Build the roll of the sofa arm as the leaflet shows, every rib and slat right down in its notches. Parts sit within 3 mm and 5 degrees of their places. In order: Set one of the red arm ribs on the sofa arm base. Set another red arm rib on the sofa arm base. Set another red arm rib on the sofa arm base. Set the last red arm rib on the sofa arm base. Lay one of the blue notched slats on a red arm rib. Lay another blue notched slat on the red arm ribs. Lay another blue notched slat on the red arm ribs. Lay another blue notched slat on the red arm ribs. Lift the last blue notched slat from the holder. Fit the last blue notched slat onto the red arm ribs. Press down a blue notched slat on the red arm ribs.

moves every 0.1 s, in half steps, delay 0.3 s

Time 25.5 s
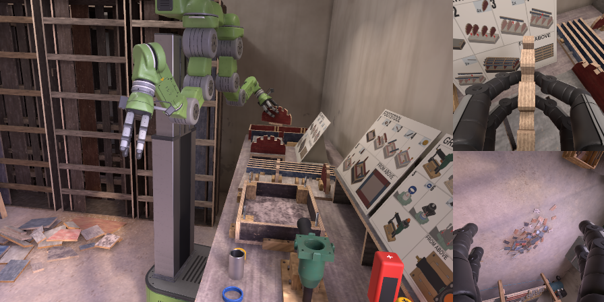C516 R441555445490591459526462411126t518426647i518574647m482574647r482426647e463541532 L579573748564567461448500415007t518510645i518487646m482488646r482511645e514546701

L489504608503468499500
L490512603503470499500
L491534584503476499500
L494558558502482501500
L496572532502488501500
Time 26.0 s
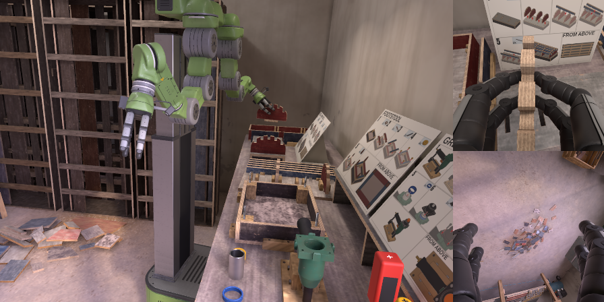C516 R441555445490591459526462411126t518426647i518574647m482574647r482426647e463541532 L576574777572567480473500404007t518510645i518487646m482488646r482511645e513541715

L496572516
L497570505
L499566502
L498556499
L498542499502498501500
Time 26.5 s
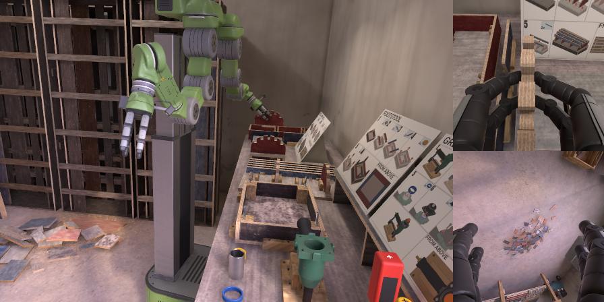C516 R441555445490591459526462411126t518426647i518574647m482574647r482426647e463541532 L575588791574567489485500401007t518510645i518487646m482488646r482511645e513539722

L498522499
hold
hold
hold
hold
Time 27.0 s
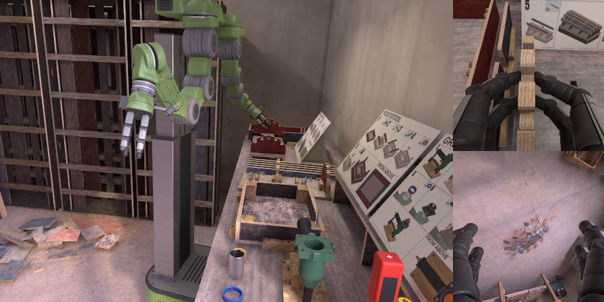C516 R441554445490591459526462411126t518426647i518574647m482574647r482426647e463541532 L575601791574567490486501401007t518510645i518487646m482488646r482511645e513540724

hold
L501500498
hold
hold
hold
L499504497501498498500
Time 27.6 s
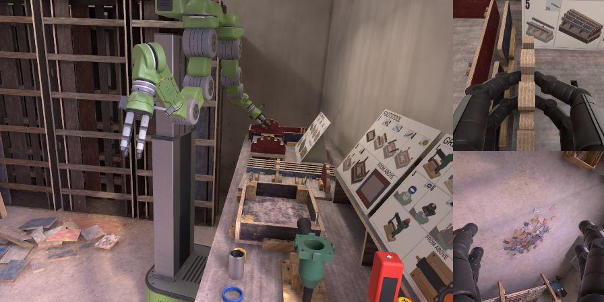C516 R441555445490591459526462411126t518426647i518574647m482574647r482426647e463542532 L575602791574567491486501401007t518510645i518487646m482488646r482511645e513540724

L500510496
L498514495503498499500
L499514497504498497500
L499516497
L500516500
L500516500
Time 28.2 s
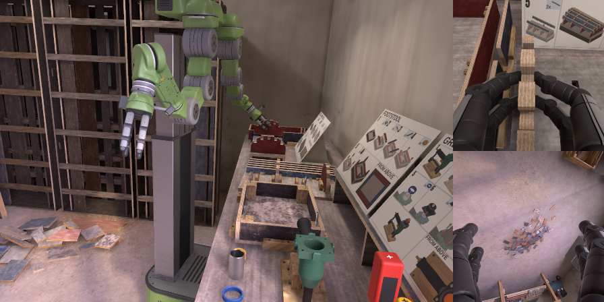C516 R441555445490591459526462411126t518426647i518574647m482574647r482426647e463542532 L575604790574567492488502401007t518510645i518487646m482488646r482511645e513541723

L498514499
L498506499
Li500545465r500458469
hold
hold
